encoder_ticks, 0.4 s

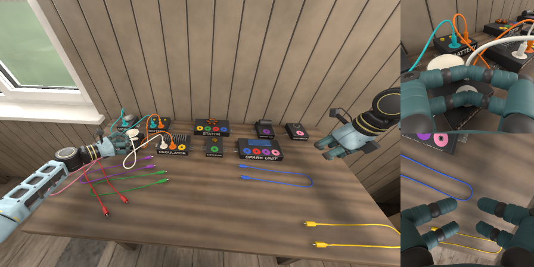R joints 51 68 -33 102 79 -102 94, 483 -377 147, 17 6 -98, 34 -94 0, 22, tips 19 -19 109, 19 20 109, -19 19 109, -19 -19 109. L joints 10 58 -16 79 140 -40 1, 588 354 52, 75 -63 -22, -64 -77 0, 0, tips 19 4 107, 19 -5 107, -19 -4 103, -19 5 104. Torso joints 641. Base. Camera 135 7 527, 73 6 -68, 8 -100 0
2630,2822,1673,3205,2950,890,3121,22,19,-19,109,19,20,109,-19,19,109,-19,-19,109,2167,2706,1863,2947,3642,1590,2061,0,19,4,107,19,-5,107,-19,-4,103,-19,5,104,641,0,0,2048

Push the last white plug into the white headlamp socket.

2629,2822,1673,3204,2950,890,3121,23,19,-20,109,19,19,109,-19,19,109,-19,-19,109,2165,2711,1865,2956,3643,1594,2068,0,19,-11,94,19,16,85,-19,10,91,-19,-11,89,641,0,0,2048
